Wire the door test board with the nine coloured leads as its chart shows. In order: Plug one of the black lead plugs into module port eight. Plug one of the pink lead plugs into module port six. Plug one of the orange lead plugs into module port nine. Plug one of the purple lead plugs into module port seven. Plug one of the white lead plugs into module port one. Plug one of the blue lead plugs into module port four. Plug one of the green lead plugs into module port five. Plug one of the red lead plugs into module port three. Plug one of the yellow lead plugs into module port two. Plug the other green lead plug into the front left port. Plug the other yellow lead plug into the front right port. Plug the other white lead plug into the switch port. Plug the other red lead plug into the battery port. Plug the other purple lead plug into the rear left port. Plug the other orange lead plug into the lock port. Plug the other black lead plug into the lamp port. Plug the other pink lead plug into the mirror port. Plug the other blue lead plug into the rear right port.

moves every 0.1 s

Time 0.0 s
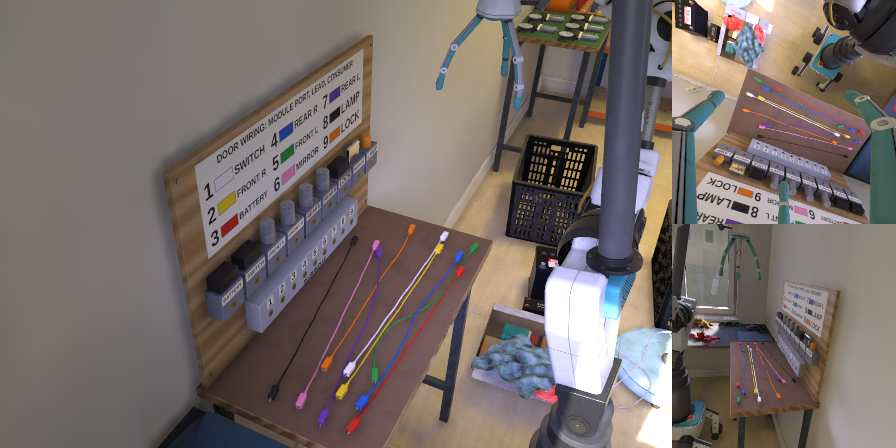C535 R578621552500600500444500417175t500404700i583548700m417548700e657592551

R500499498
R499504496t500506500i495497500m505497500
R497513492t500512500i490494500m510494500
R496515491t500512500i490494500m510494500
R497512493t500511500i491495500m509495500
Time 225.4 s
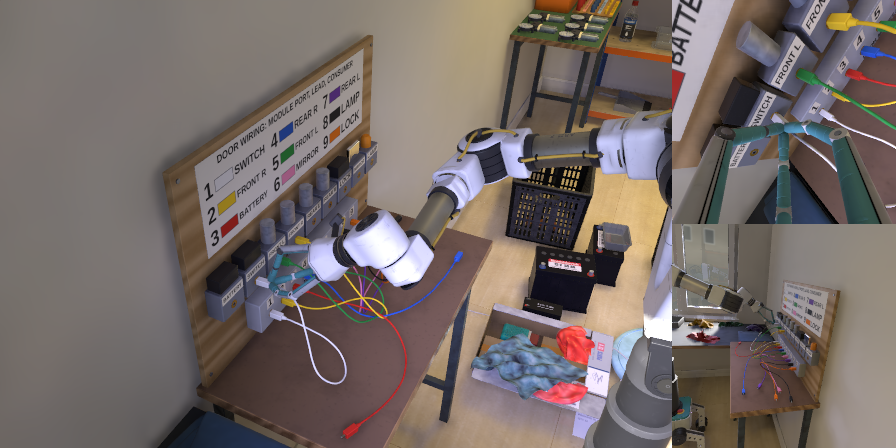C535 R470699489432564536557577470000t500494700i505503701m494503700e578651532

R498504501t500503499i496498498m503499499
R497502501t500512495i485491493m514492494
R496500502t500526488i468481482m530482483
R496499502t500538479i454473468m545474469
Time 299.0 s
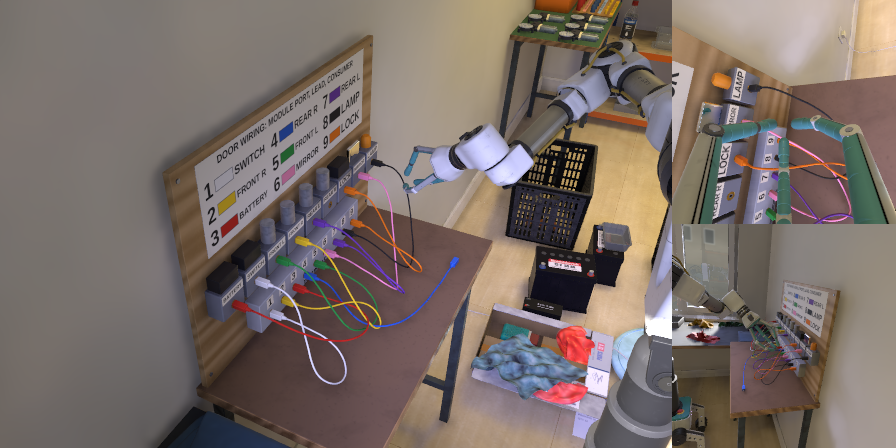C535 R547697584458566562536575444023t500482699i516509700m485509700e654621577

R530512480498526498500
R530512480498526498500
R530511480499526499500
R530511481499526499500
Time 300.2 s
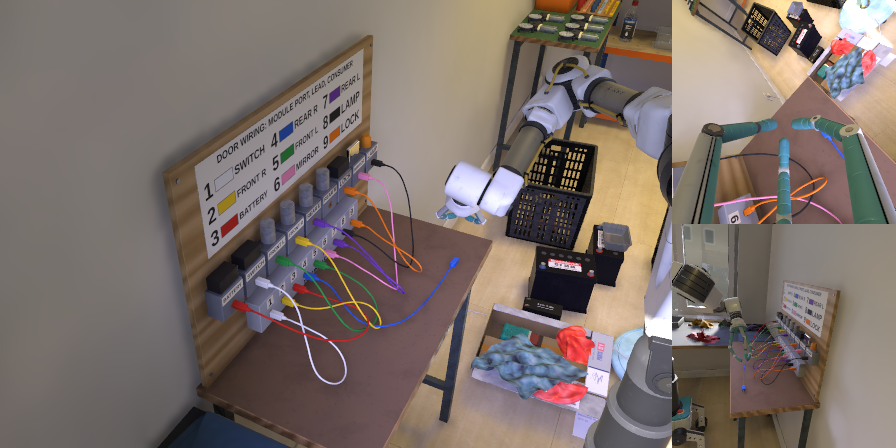C535 R579712568518571568480570432023t500482700i516509700m485509700e631629574

R512554493498523500500
R506558496499519500500
R502552498499514500500
R501540499499510501500
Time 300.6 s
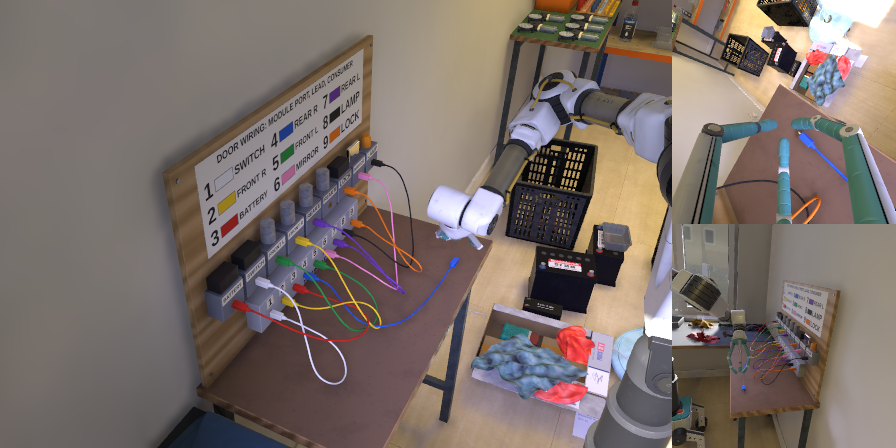C535 R583729566533572561466570437023t500482700i516509700m485509700e625637571

R500524499
hold
hold
R501500499500500500500
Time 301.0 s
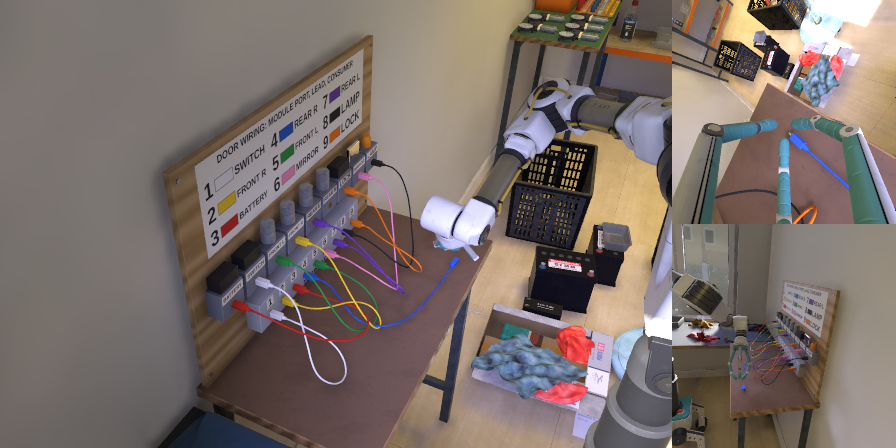C535 R583735566536573559462569438023t500482700i516509700m485509700e624640570

hold
hold
R497506500
R492513502
R489522503501499499500
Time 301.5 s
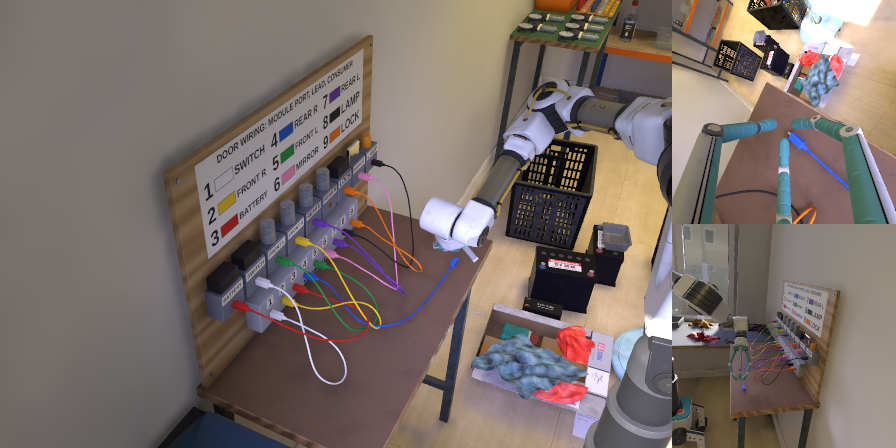C535 R583736566536573559462569438023t500482700i516509700m485509700e623641569

R487526504e484510491
R489526503
R492523503
R496518501
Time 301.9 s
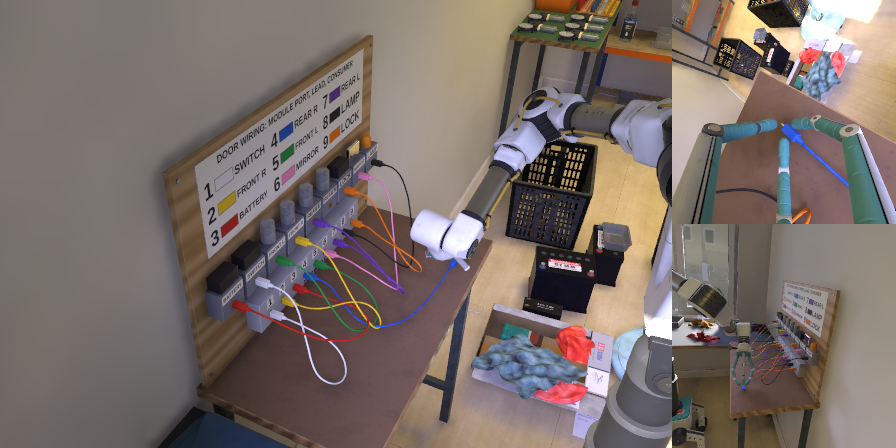C535 R579745568536572560464570438023t500482700i516509700m485509700e618644566

R498514500t500503500i497498500m503499500
R499509499t500505500i495497500m505498500
Rt500505500m505497500
R500503499t500505500i495497500m505497500
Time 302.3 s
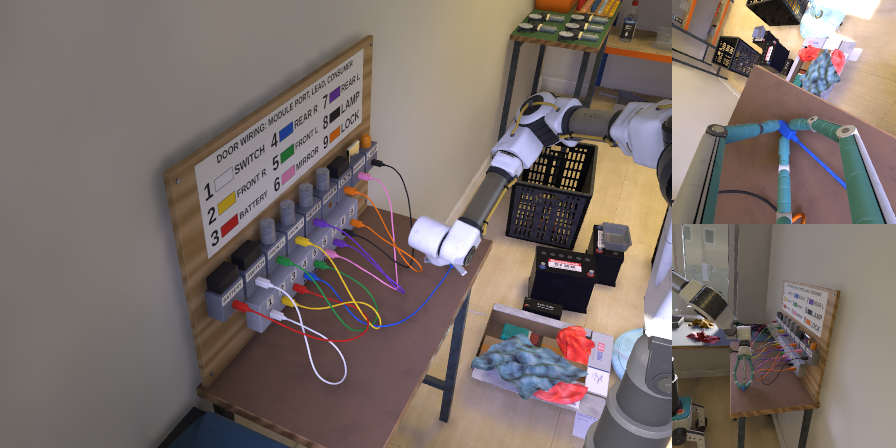C535 R578749568536572560464570438014t500487700i513506700m488507700e617646565

Rt500505500i499500500m500501500
Rt500505500m500501500
Rt500507497i488496496m510496496
Rt500512494i480491492m519490492
R501501499t500509496i485494494m514493495
Rt500509497i484494494m515494495
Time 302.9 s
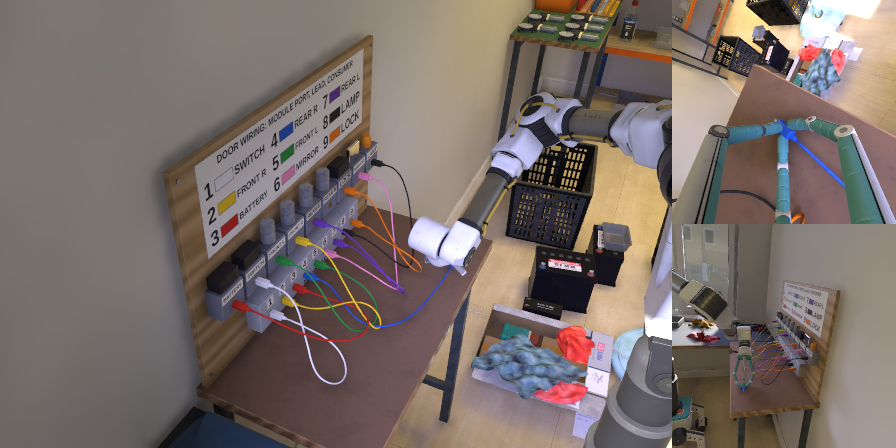C535 R578749568536572560464570438009t500491698i511504699m490504699e617646565

Rt500509497i483493493m516494494
Rt500511496i481493493m518493493
Rt500512496i480492492m519492493
R501498499t500513496i478492492m520491492
R500488499500498500500t500514495i477491490m522491491
R499473499500496500500t500514495i476490490m523490490
R497453499501491500500t500513495i474489489m525489489
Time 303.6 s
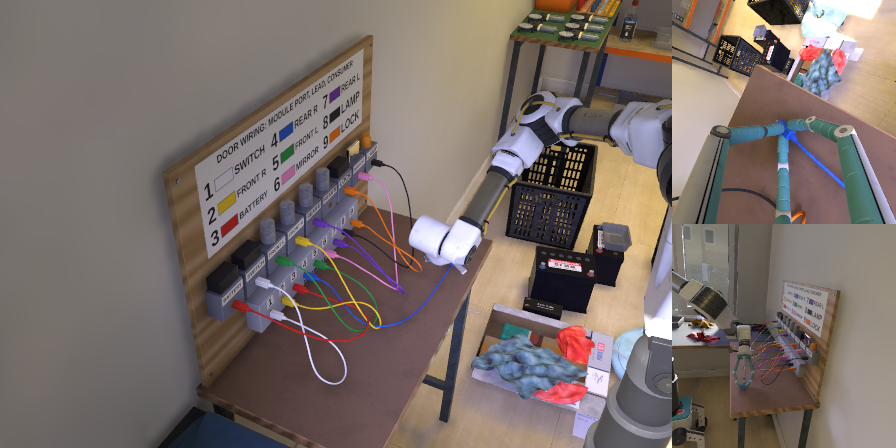C535 R578747568535572560465570438006t500494697i511504699m490504699e617645566

R495437498501486500500t500513495i472488487m527488488
R492429496502481500500i471487487m528488487e516465515
R490428493502478500500
R487436488502476499500t500513495i470488486m529488487
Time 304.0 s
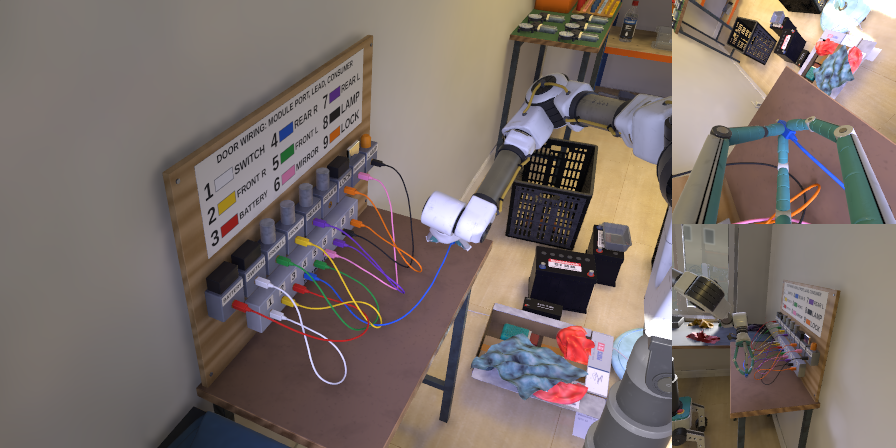C535 R575730568526571565474570434006t500494697i511504699m490504699e622636570

R486447483502475499500
R483460479503474499500
R482469476503474500500
R482475474503474500500i470489486m530489486
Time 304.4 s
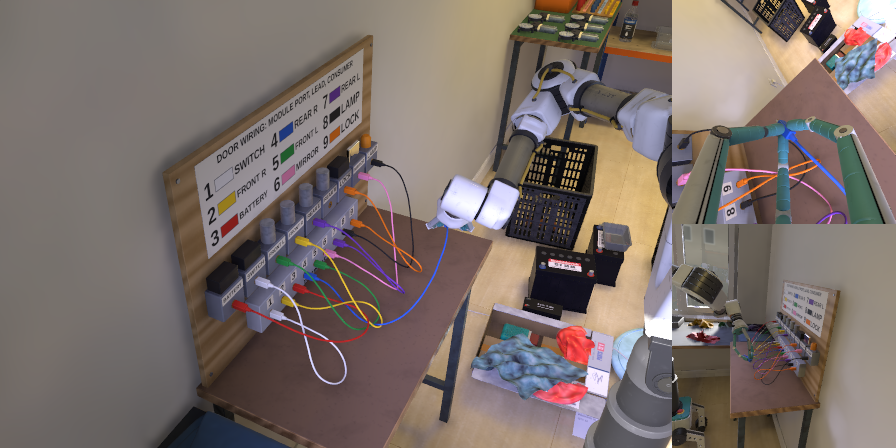C535 R569714564507570571492572431006t500494697i511504699m490504699e624630572

R481477474502474500500
R481478474502474500500
R481478474502473500500t500512496i470490487m529490487e503488502
R481478474502473501500
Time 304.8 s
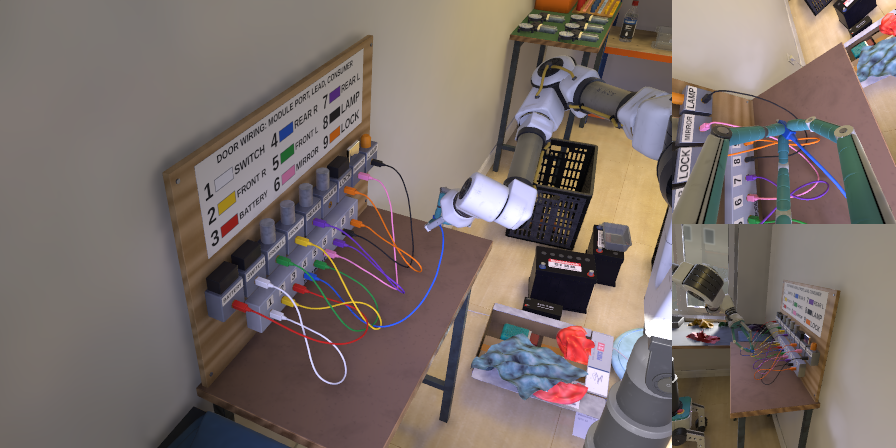C535 R562707557487568572512573433006t500495697i511505699m490505699e623627572

R481479475502473501500
R478480478502474501500
R474482482502474501500e517494506
R467485490502474501500t500510496i470490486m530491487e525499508
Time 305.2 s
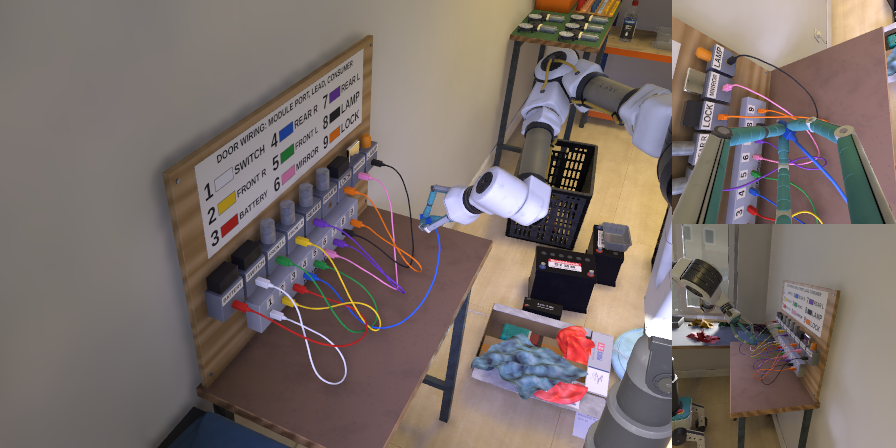C535 R554701549467567567530575440006t500495697i511505699m490505699e625624573

R461489497502473501500e531505508
R454494507502473501500e534505508
R447497514502473502500
R441499520501474502500
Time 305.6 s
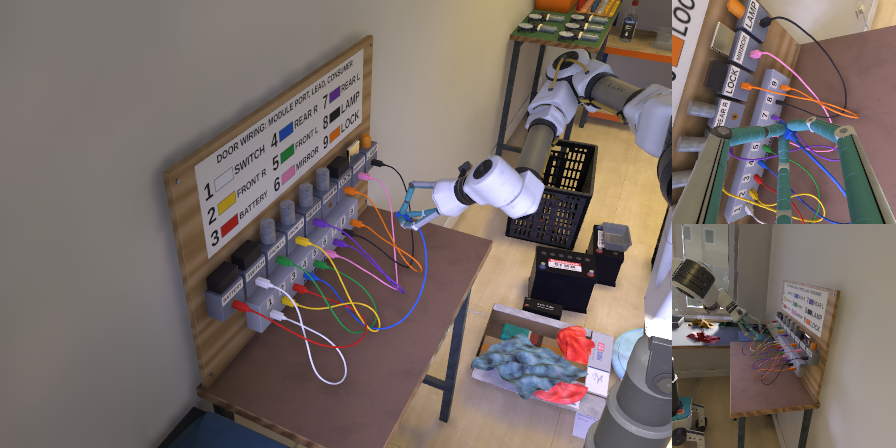C535 R538698549447565554546576454006t500495697i511505699m490506699e633625575

R438501523501475502500t500509497i469491486
R436502525501477502500
R439504526501481502500
R448504523500487502500e490496498
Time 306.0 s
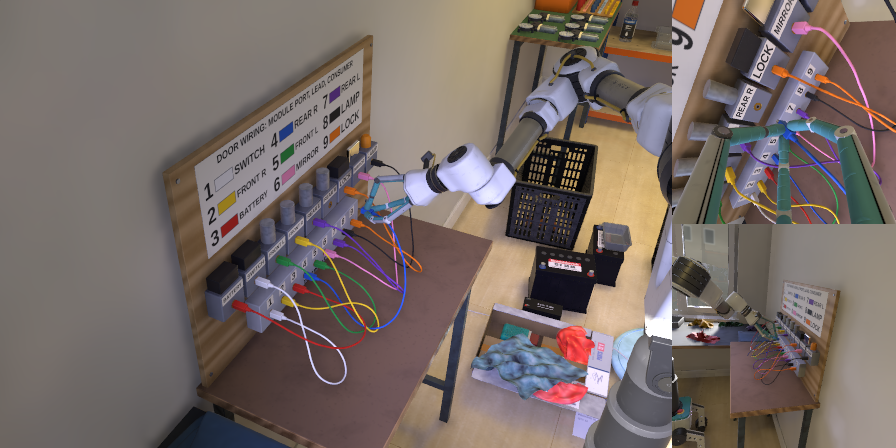C535 R518699555434564540555577468006t500495697i511505699m490506699e635624575

R461503518
R476501511t500508497i468491486m531491486
hold
hold
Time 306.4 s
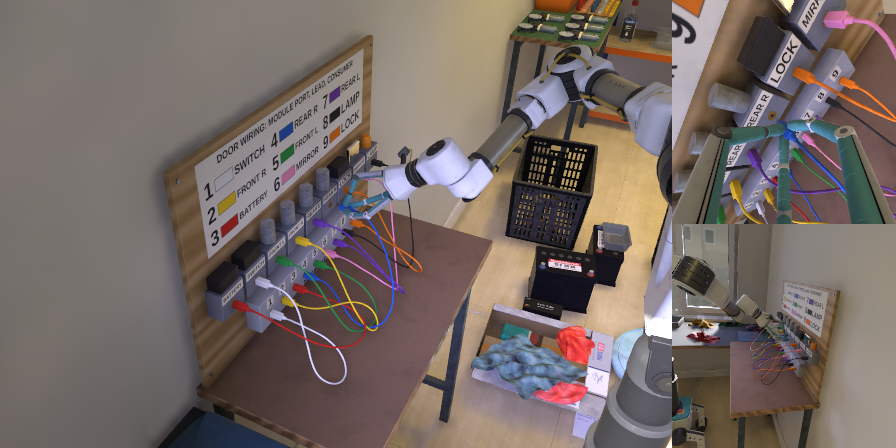C535 R508700560431563536556578471006t500495697i511505699m490506699e632623575

hold
Rt500507498
Ri468491485m532492486
R500499498
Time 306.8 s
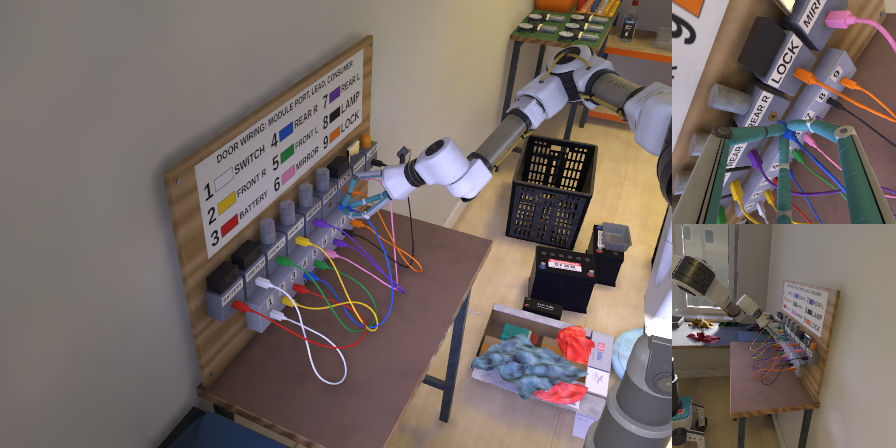C535 R507700560431563536556578471006t500495697i511505699m490506699e632623575

R498499499500501499500
R495499499500501497500t500507498
R495498499i467492485
R496498499t500506498
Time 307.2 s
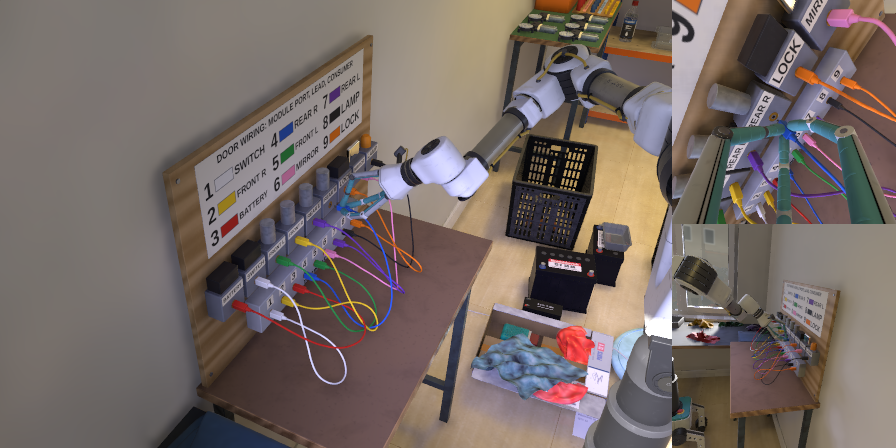C535 R506701560433564536557576470006t500495698i511506699m490506699e630622574

R495498500
R493498503
R492498503
R492498503
